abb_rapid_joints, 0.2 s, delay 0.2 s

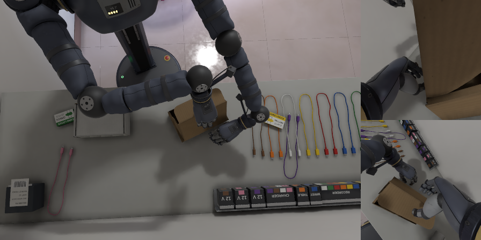R joints 78 -3 -77 79 52 -95 74, 524 128 1047, -23 0 -97, 97 3 -23, 56, tips 15 11 125, 21 82 126, 4 83 126, -12 83 122, -28 86 109. L joints 55 16 -34 19 -79 82 79, 619 164 852, -5 -42 -91, -15 90 -41, 20, tips 15 -29 125, 21 -65 126, 4 -65 125, -12 -65 122, -28 -68 109. Torso joints 772. Base. Camera 614 -19 1778, -12 7 -99, 41 91 1
T_ROB_R: MoveAbsJ [77.8,-3.1,-76.9,79.2,51.8,-94.7,74.2], vmax, fine, tool0;
T_ROB_R: g_MoveTo 56.5;
T_ROB_R: Set_thumb [14.9,11.2,124.7];
T_ROB_R: Set_index [21.0,82.4,125.6];
T_ROB_R: Set_middle [4.4,82.9,125.5];
T_ROB_R: Set_ring [-12.3,82.9,121.6];
T_ROB_R: Set_little [-27.6,85.5,109.0];
T_ROB_L: MoveAbsJ [54.9,15.8,-34.2,19.2,-78.8,82.0,79.3], vmax, fine, tool0;
T_ROB_L: g_MoveTo 20.4;
T_ROB_L: Set_thumb [15.2,-29.2,124.5];
T_ROB_L: Set_index [20.8,-64.6,125.6];
T_ROB_L: Set_middle [4.1,-64.8,125.2];
T_ROB_L: Set_ring [-12.4,-65.5,121.8];
T_ROB_L: Set_little [-27.5,-67.7,109.3];
Set_torso [771.7];
Set_base [0.0,0.0,0.0];

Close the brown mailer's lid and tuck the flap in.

T_ROB_R: MoveAbsJ [77.7,-2.8,-76.8,79.2,51.8,-94.6,74.1], vmax, fine, tool0;
T_ROB_R: Set_thumb [14.9,11.0,124.7];
T_ROB_R: Set_index [21.0,82.5,125.6];
T_ROB_R: Set_ring [-12.2,83.4,121.5];
T_ROB_R: Set_little [-27.4,85.4,109.6];
T_ROB_L: MoveAbsJ [54.9,15.8,-34.1,19.0,-78.8,82.0,79.3], vmax, fine, tool0;
T_ROB_L: g_MoveTo 20.2;
T_ROB_L: Set_thumb [15.4,-29.0,124.6];
T_ROB_L: Set_index [20.8,-64.4,125.8];
T_ROB_L: Set_little [-27.5,-67.5,109.2];
Set_base [0.1,0.0,0.0];
